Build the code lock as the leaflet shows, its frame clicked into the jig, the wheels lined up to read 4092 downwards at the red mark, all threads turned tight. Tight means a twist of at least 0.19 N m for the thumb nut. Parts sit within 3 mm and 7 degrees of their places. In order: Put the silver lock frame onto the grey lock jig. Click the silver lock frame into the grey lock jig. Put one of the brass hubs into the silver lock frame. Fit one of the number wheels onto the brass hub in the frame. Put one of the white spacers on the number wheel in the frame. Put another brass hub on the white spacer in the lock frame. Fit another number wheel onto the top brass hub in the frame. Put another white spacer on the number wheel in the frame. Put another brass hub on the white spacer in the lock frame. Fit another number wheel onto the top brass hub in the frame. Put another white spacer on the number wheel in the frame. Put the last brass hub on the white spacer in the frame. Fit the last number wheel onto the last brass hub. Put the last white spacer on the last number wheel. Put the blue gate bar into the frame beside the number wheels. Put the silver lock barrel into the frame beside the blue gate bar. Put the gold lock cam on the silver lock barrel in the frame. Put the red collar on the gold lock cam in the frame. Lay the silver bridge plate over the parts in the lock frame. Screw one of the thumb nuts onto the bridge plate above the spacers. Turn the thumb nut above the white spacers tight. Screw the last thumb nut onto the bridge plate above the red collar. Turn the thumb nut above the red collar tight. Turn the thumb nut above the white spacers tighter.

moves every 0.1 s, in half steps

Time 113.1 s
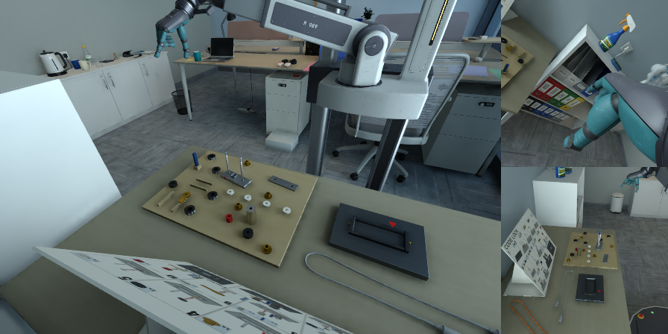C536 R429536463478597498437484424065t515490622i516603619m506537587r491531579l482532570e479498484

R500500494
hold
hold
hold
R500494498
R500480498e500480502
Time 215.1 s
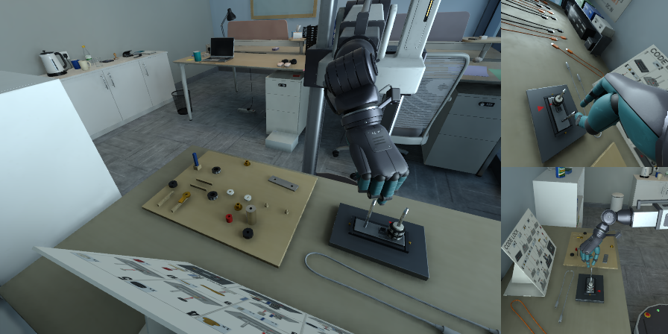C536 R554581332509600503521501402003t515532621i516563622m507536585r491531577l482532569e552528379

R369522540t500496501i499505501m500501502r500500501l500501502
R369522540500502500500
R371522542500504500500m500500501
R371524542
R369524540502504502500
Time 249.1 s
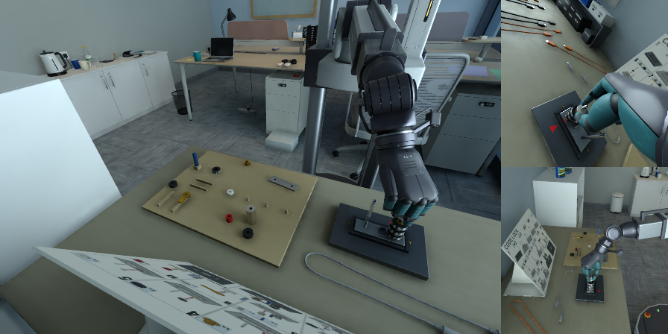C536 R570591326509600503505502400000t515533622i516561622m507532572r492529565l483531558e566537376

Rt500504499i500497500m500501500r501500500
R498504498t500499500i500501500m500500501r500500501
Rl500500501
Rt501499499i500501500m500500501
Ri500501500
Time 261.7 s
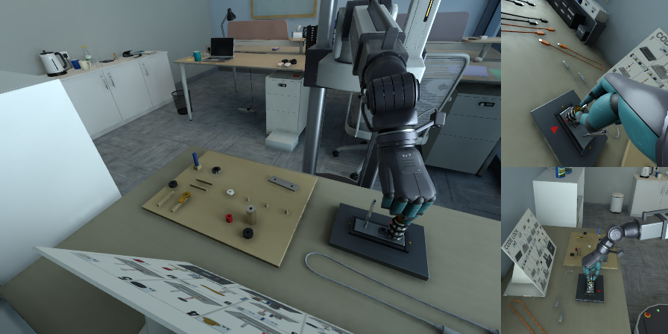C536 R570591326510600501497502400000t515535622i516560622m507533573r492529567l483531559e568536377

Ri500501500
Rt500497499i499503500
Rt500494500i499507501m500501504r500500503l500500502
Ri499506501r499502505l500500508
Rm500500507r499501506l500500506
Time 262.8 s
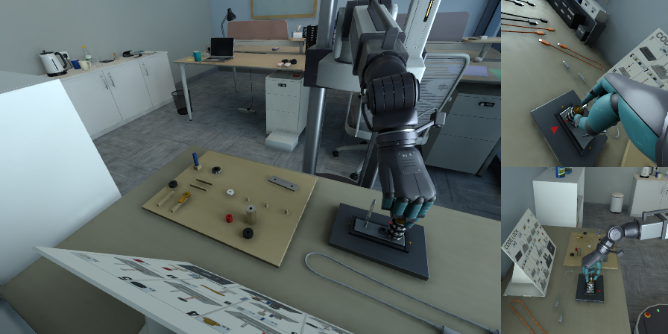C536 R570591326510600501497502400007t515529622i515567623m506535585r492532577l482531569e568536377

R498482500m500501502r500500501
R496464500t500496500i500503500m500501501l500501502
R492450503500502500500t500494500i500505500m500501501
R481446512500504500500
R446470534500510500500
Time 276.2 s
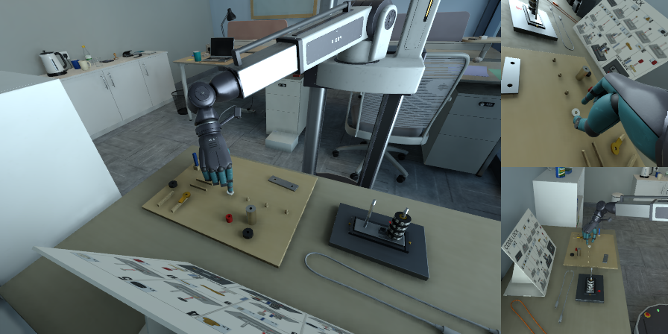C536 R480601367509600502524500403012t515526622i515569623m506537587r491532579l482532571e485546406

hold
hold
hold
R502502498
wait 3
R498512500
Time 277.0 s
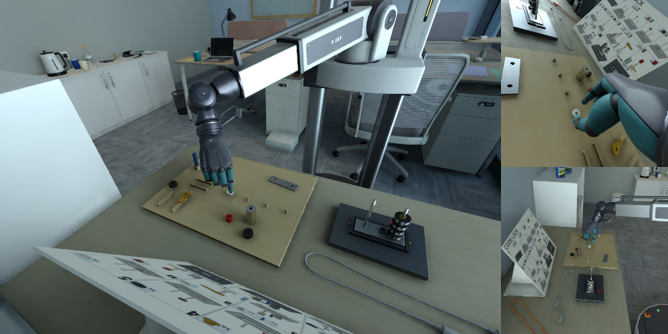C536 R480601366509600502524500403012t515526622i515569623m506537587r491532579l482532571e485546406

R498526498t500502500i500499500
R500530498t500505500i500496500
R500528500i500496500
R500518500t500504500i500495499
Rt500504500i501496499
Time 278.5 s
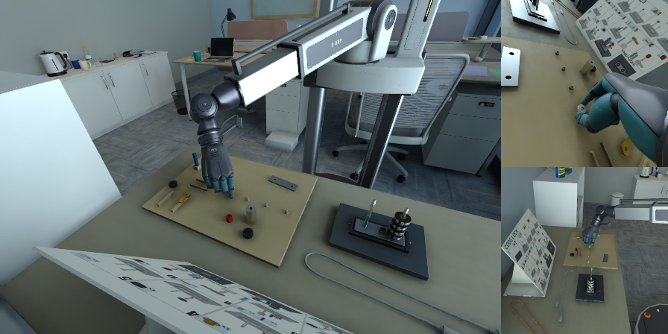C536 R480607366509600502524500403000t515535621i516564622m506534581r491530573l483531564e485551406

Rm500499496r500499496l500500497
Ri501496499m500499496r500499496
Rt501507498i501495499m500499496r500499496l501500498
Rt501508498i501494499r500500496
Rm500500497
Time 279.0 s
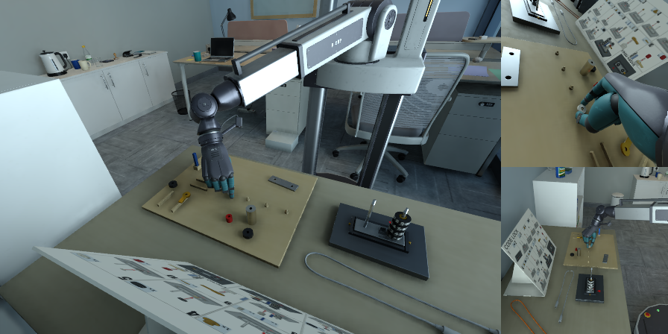C536 R480607366509600502524500403000t515535621i516564622m507532575r492529568l483531560e485551406

Rr500500497
Rr500500497
R500498498
R502482498
R510466493
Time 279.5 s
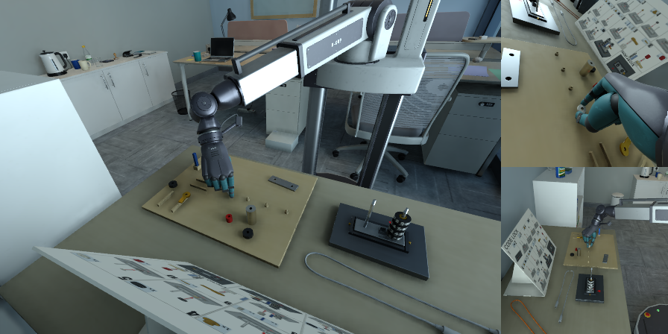C536 R480606366509600502524500403000t515535622i516564623m507532573r492529567l483531559e485550406

R542462479500502500500
R579464464500506500500
R603466454500508500500
R614466449500506498500
R620466447500506498500
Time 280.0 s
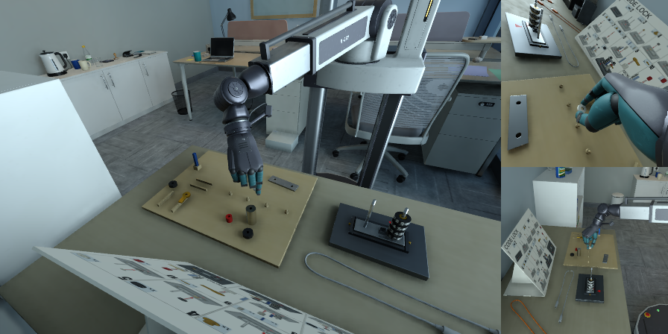C536 R502596357509600502520500402000t515536622i516564623m507532573r492529567l483531559e506541399

R620466445500508500500
R620468445500508500500
R620466445500506498500
R618466447500506498500
R616468447498508498500
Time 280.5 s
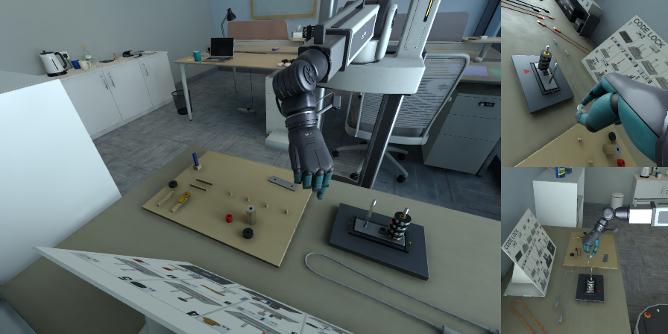C536 R535586342509600503513502401000t515536622i516564623m507532573r492529567l483531559e536533389

R618466445498508498500
R616466447500506498500
R609472452500506498500
R591480459498506500500
R560498471
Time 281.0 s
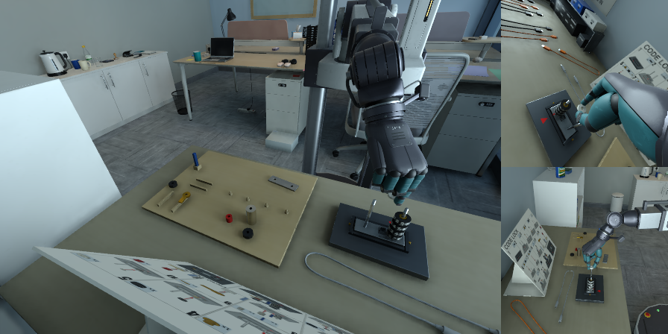C536 R563579329509600502506501400000t515536622i516564623m507532573r492529567l483531559e563526379

R531514486
R512524493500500498500
R502528498
R498518498
hold
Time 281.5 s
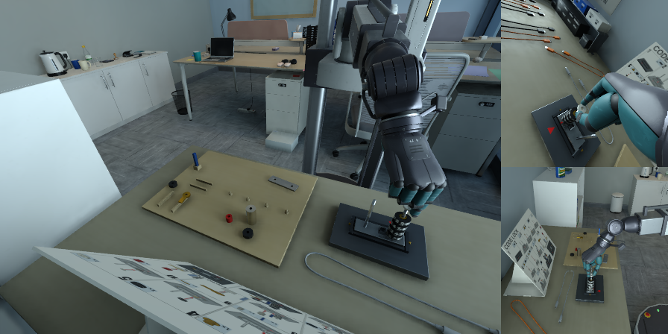C536 R570583326509600502505501400000t515536622i516564623m507532573r492529567l483531559e567531377

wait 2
R498500500
R498500502
R496500502
Rt502508498i500494499
hold
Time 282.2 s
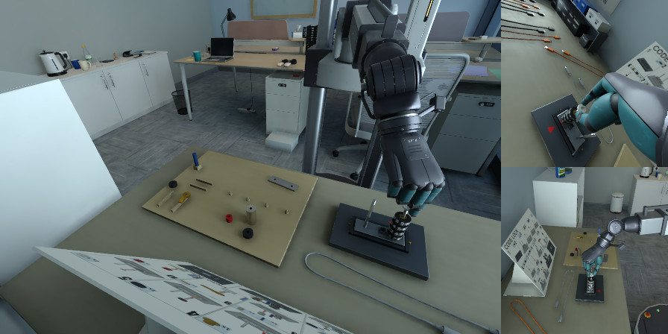C536 R570584326509600501505501400000t516536622i515564623m507532573r492529567l483531559e567531377

hold
R498502500
R498504500498500500500
R498506500
R498508500
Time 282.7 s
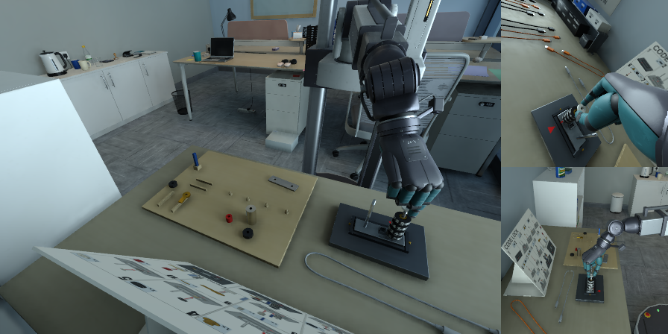C536 R570585326509600501506500400000t516536622i515564623m507532573r492529567l483531559e567531378

R498510498
R498512498
R498510500
R498508500
R498508500
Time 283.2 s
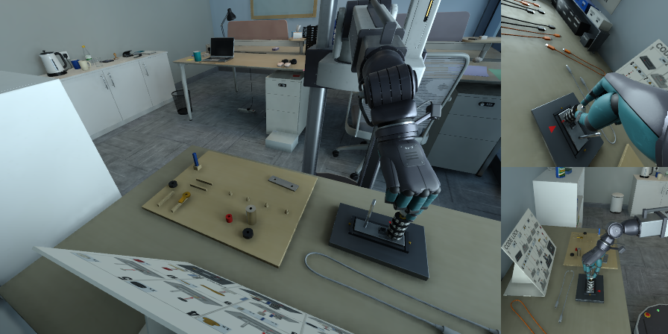C536 R570587326509600501506500400000t516536622i515564622m507532573r492529567l483531559e567534378

R498506500
R498504500
hold
hold
Rt500508497
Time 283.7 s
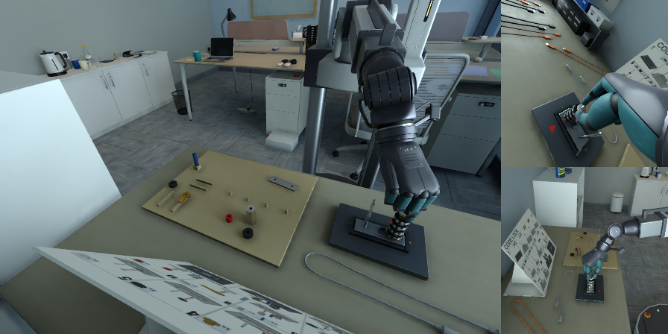C536 R570588326509600501506500400000t516536622i515564622m507532573r492529567l483531559e567534378

Rt500510496i501493498
R498502500t500512495i501490498m500500498r500500497l500500499
R498504498t500509497i501492499r500500498
Rt500503499i500497499m500500499r500500499l501500500
Rt501499500i500501500m500500501r500500501l500500501
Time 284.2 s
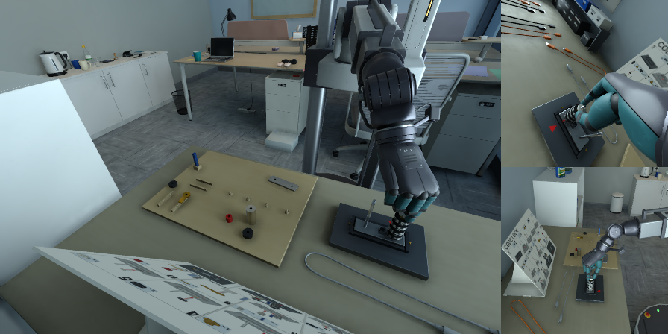C536 R570588326509600501506500400000t515536622i515564622m507532571r492529566l483531558e567535377

Rt501499500
Rt501499500l500500501
R498500500i500501500
Rt500497500i500503500
Rt500491499i500506500m500501503r500500503l500500504
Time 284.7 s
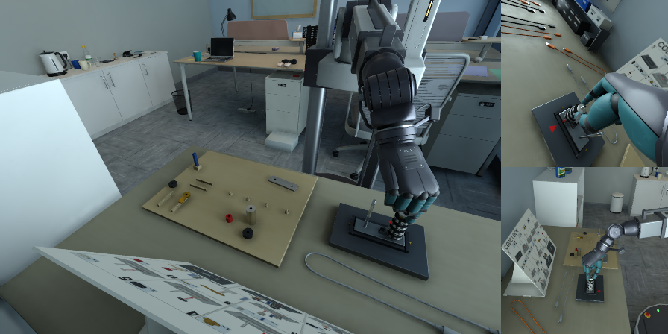C536 R570588326509600501506500400002t516533622i515567623m507532573r492529567l483531558e567535377

Rt499492500m500502506r499502505l500500505
Rt499495500i499503500m500501506r499501506l500501508
Ri499500500m500501504r499502505l500501505
Ri500498500m500501507r500501503
Ri500498500r500501503l500501502
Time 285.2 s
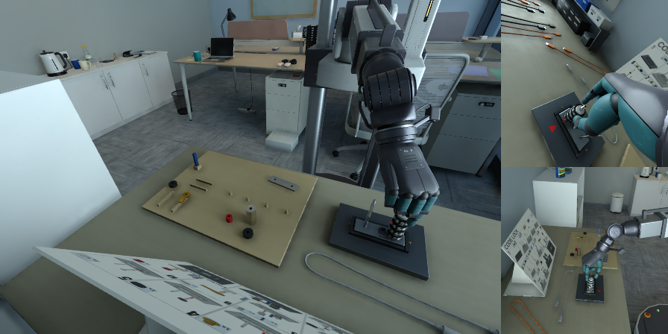C536 R570588326509600501506500400011t515526622i515570623m507534582r491531575l482531566e567535377

Rl500501502
Rm499501503r500500502l500501502
R498498500m499501502r500500502l500501504
R498482500m500501502r500500501
R494464502500502500500t500502500i500498500
R479456512500504500500t500501500i500499500m500501501
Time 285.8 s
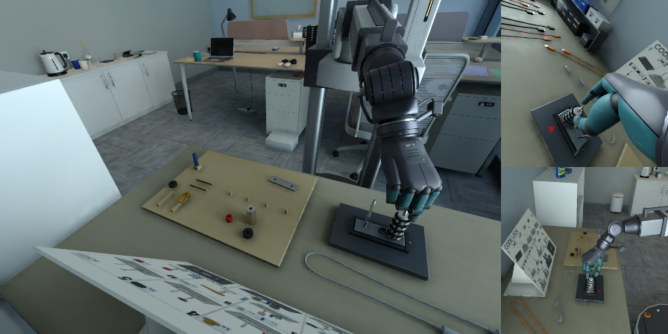C536 R570585326509600501505500400011t515526622i515569623m506536586r491531578l482533570e567532378

R456460523500504500500t500506498i501494499m500500499r500500498l500499500
R423478544500508500500t500501500i500498500m500501500r500500499l500500501
R394496562500514500500t500502500i500498500
R383508571502516500500t500504499i500495499m500499499r500499498l501500499
R381510571502514500500t501510497i502490498m500498496r500499496l501499496
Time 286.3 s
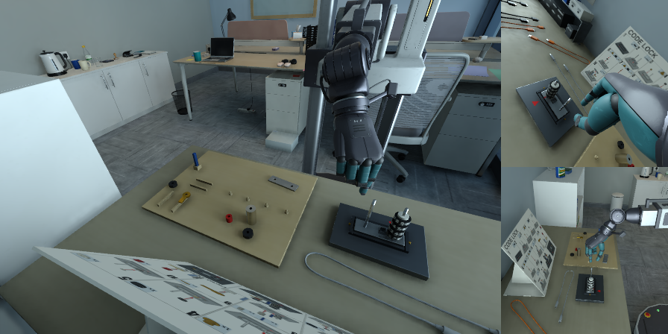C536 R551579338509600499497500400007t515529622i515565623m506537586r491531578l482532570e552528390

R381508569500514500500t499500500i500501500m500500501r500500499l500500501
R381508571500516500500t500501500i500499500m500500501l500500501
R383508571502516502500t500503499i500497499m500499497r500499497l501500499
R381508569502514502500t501508497i501491498l502499496
R381510569502514502500t499496502i499505501m500501501r500500501l500501502
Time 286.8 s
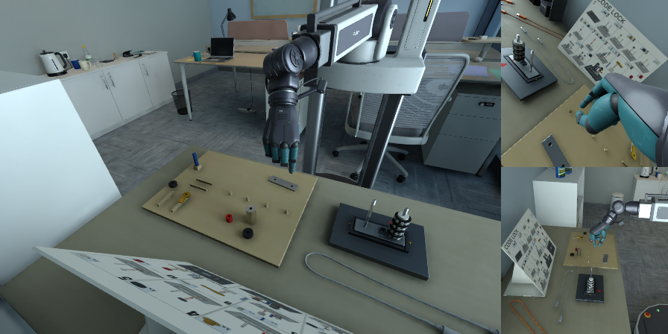C536 R520581357509600498483500402000t516535620i516558621m506535584r491531576l482531568e529529407

R381510569502516502500t499493503m500502504l500501502
R381508569502516500500t499492503l500501502
R381508571502514500500l500501502
R381510571502514502500
R379510570502516502500
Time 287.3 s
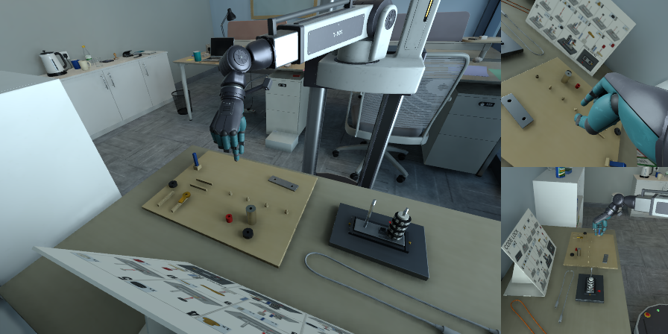C536 R484584379509600497468500405005t515530622i515565623m507536586r491531578l482532569e505531422

R381510569502516502500
R383508569502516502500l500500501
R393508564500514502500
R406510555500512502500
R438518535
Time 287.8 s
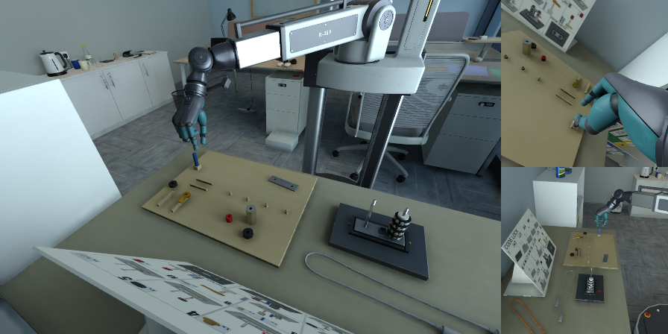C536 R457586395509600496457500410006t515530622i515565623m507536586r491531578l482532570e482533436

R471526514502504502500
R492520501
hold
hold
hold
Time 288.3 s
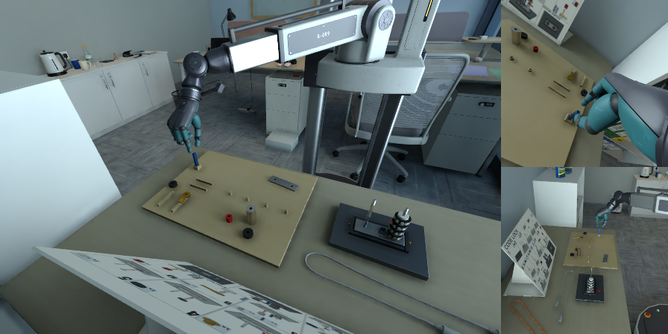C536 R451590399508600496454500411006t515530622i515565623m507536586r491531578l482532570e479536437

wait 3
R502500496
hold
R500500498
hold
R498502500
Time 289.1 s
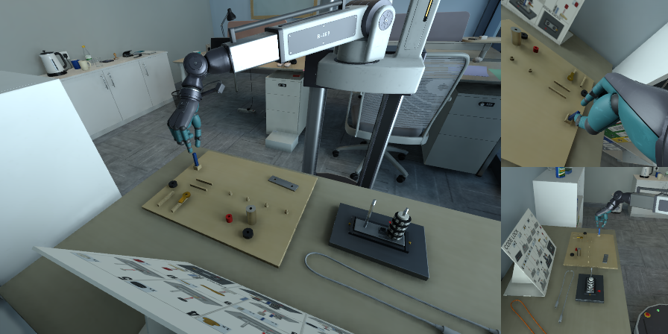C536 R451590398508600496454500411006t515530622i515565623m507536586r491531578l482532570e479536437

R496514500
R494526502t500503500i500498500
R494530500t501506500i501495499
R496528500
R500518500t500505500
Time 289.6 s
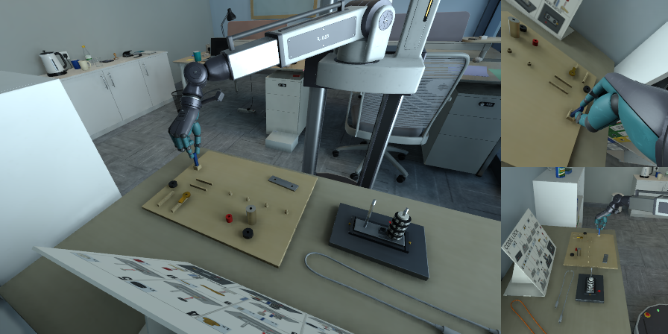C536 R450596399508600496454500411000t515535622i516560622m507536586r491531578l482532570e478541437

Rt500504500i500503501
R500500498t499504500i499504501
Rt500505500
Rt500505500i500498500
Rt500505499i501496499
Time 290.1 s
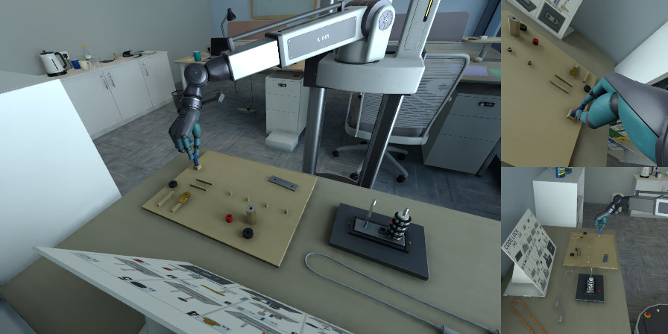C536 R450596399508600496454500411000t515539623i516563622m506537587r491531578l482532570e478542437

Rt500505499i501495499
Rt500504498i500498500
Rt501509496i501495499m500498498r500500498l501500499
Rt501513495i501490498m500498496r500499496l501499496
Rt501513494i502488497m500498496l502499496
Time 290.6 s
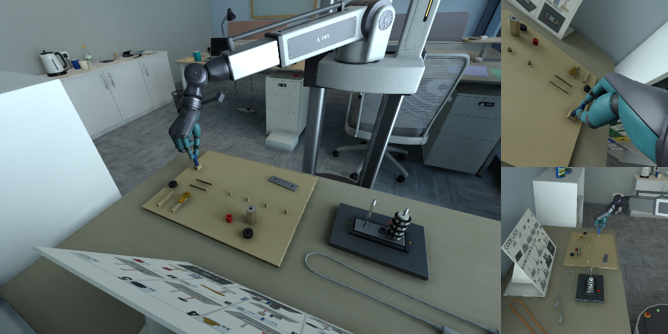C536 R450596399508600496454500411000t516541622i516561622m506537586r491531576l482532568e478542437

Rm500498496r500499496l502499496
R500496498t501513495m500498496r500499496l502500496
R500480498m500498496r500499496l501499496
R502462498m500498496r500499496l501499496
R512450493m500498496r500499496l500499496
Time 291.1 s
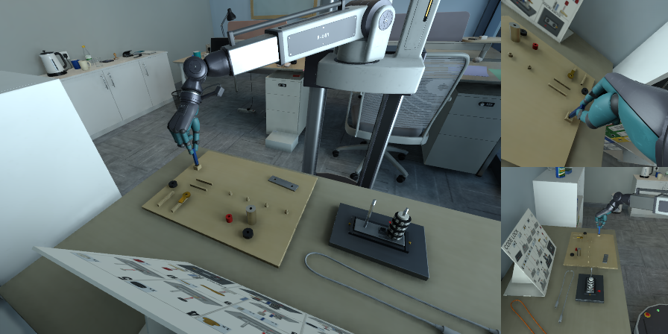C536 R451591399508600496454500411000t516541622i516561622m506535583r492529571l484530561e479538437

R525444482500500498500
R559454461m501499496r500499496l500500498
R590470443m501499496r500499496l500501498
R607480434
R611482429m500499496r500500496l500501498
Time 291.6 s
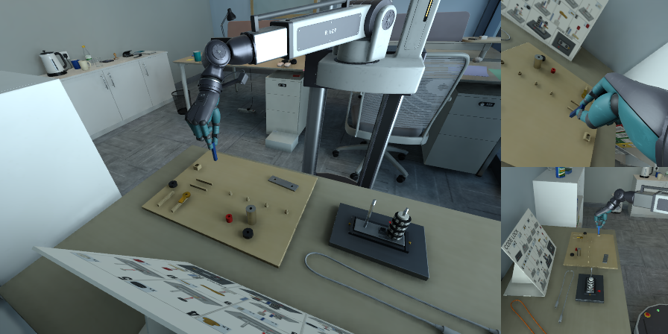C536 R472581386508600497454501411000t516541622i516561622m507535580r492528567l483531557e496529428

R613484429
R615484429m500499496
R615484429m500499496r500501498
R613486429
R613486429m500499496r500501498l501500501
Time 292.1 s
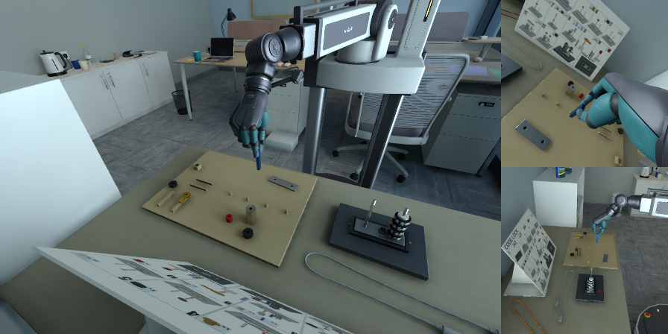C536 R504576367508600497454501411000t515541622i516561622m507534575r492529564l483531556e523525414

R613484429t502512495m500499496
R615484429
R613484429i501488497m500499497
R613484429
R611484429
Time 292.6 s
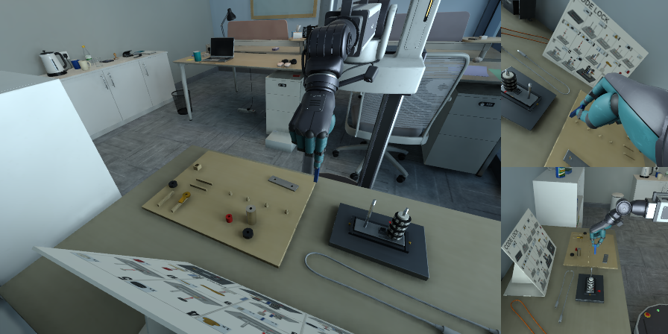C536 R535572347508600497454501411000t516541622i516561622m507533571r492529564l483531556e549521399

R611484429
R609484431
R601488436
R586494445
R557506463
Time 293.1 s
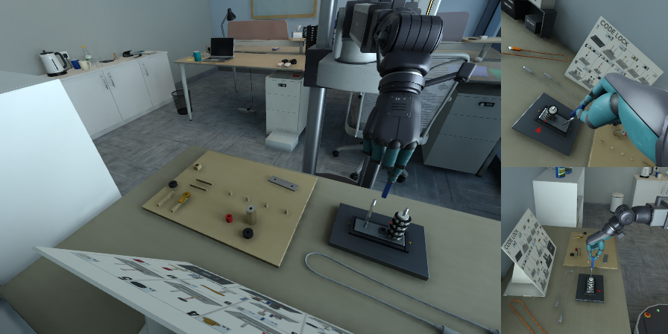C536 R563569330508600497454501411000t516541622i516560622m507533571r492529564l483531556e572518384

R529518482
R511526491
R502528498
R498518500
hold
